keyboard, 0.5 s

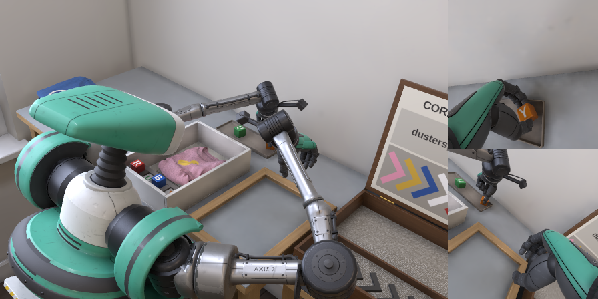R 180 710 975, 5 100 7, 61 -9 79, 34, tips 15 22 125, 21 71 125, 4 71 125, -13 71 121, -28 74 109. L 166 841 1303, -2 99 -11, -18 -12 -98, 26, tips 15 -27 124, 24 -68 125, 6 -68 125, -10 -41 58, -21 -40 53. Base. Camera 873, 1 56 83, 100 -2 0

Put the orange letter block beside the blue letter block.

R> d7 s9 e1 x1 L> a1 r30 s2 e1 x15 ring -1 -1 0 little 0 -1 -2
